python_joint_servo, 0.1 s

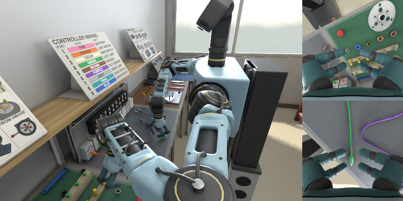R joints 81 37 -115 124 66 -70 125, 311 -97 41, 0 0 -100, 85 -52 0, 24, tips 19 -20 109, 19 20 109, -19 20 109, -19 -21 109. L joints 109 94 -116 135 84 -86 -71, 329 329 172, 0 0 -100, 38 92 0, 26, tips 19 21 109, 19 -21 109, -19 -21 109, -19 21 109. Torso joints 737. Base. Camera 99 666 660, 28 -85 -44, -96 -29 -4
right.servo_j([1.410, 0.644, -1.999, 2.171, 1.146, -1.228, 2.179])
right.gripper.move(0.024)
right.move_thumb(0.019, -0.020, 0.109)
right.move_index(0.019, 0.020, 0.109)
right.move_middle(-0.019, 0.020, 0.109)
right.move_ring(-0.019, -0.021, 0.109)
left.servo_j([1.902, 1.635, -2.019, 2.360, 1.472, -1.497, -1.233])
left.gripper.move(0.026)
left.move_thumb(0.019, 0.021, 0.109)
left.move_index(0.019, -0.021, 0.109)
left.move_middle(-0.019, -0.021, 0.109)
left.move_ring(-0.019, 0.021, 0.109)
torso.move(0.737)
base.move(0.000, 0.000, 0.000)

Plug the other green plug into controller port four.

right.servo_j([1.357, 0.602, -2.018, 2.100, 1.123, -1.220, 2.207])
right.gripper.move(0.016)
right.move_thumb(0.019, -0.016, 0.109)
right.move_index(0.019, 0.016, 0.109)
right.move_middle(-0.019, 0.016, 0.109)
right.move_ring(-0.019, -0.017, 0.109)
left.gripper.move(0.027)
left.move_middle(-0.019, -0.020, 0.109)
